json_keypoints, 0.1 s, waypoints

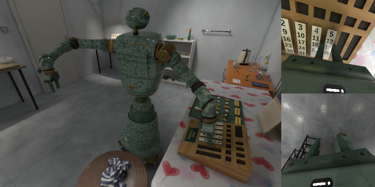R 531 -413 924, 0 0 -100, -81 -58 0, 55. L 291 624 821, -2 25 -97, 100 8 0, 24. Base. Camera 899 615 1369, -72 -50 -48, -57 82 -1
{"right": {"points": [531.2, -413.1, 1044.1, 561.9, -390.5, 924.2, 500.6, -434.6, 924.0]}, "left": {"points": [292.8, 593.7, 937.5, 312.7, 625.6, 821.4, 268.9, 622.1, 821.3]}, "base": [0.0, 0.0, 0.000]}

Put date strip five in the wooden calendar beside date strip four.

{"right": {"points": [530.9, -414.2, 1044.7, 561.6, -390.9, 924.9, 500.2, -434.8, 924.4]}, "left": {"points": [292.3, 592.5, 937.6, 306.9, 625.1, 821.8, 272.9, 622.4, 821.8]}}
